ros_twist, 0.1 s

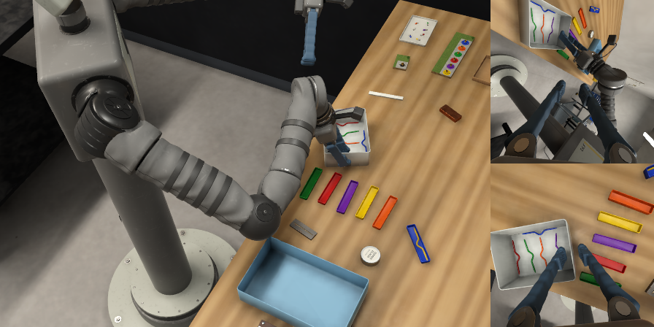R 575 -204 50, 33 -10 -94, -30 -96 0, 26. L 547 -17 244, -34 -73 -59, -10 -60 79, 30. Camera 194 -1144 1307, 8 62 -78, 96 -26 -11

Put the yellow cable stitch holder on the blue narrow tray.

right_twist: {linear: {x: 0.000, y: 0.000, z: 0.000}, angular: {x: 0.00, y: 0.00, z: 0.00}}
right_gripper: {position: 0.000}
left_twist: {linear: {x: 0.000, y: 0.000, z: 0.000}, angular: {x: 0.00, y: 0.00, z: 0.00}}
left_gripper: {position: 0.030}
